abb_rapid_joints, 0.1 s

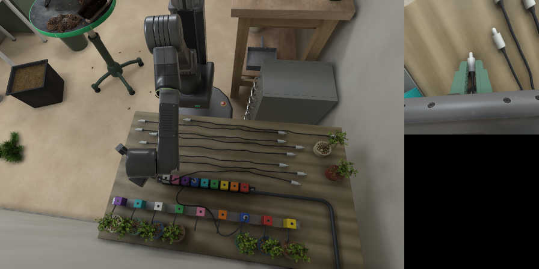R joints -7 41 58 -13 89 -58, 633 -41 25, -11 -25 -96, -92 40 0, 11. Torso joints 254. Base. Camera 785 221 740, -40 -11 -91, -11 99 -7
MoveAbsJ [-7.4,40.7,58.4,-13.3,89.0,-58.0], vmax, fine, tool0;
g_MoveTo 10.7;
Set_torso [254.1];
Set_base [0.0,0.0,0.0];

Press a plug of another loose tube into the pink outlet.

MoveAbsJ [-7.1,39.2,56.3,-12.5,91.3,-57.3], vmax, fine, tool0;
g_MoveTo 0.0;
Set_base [0.0,-0.2,0.0];
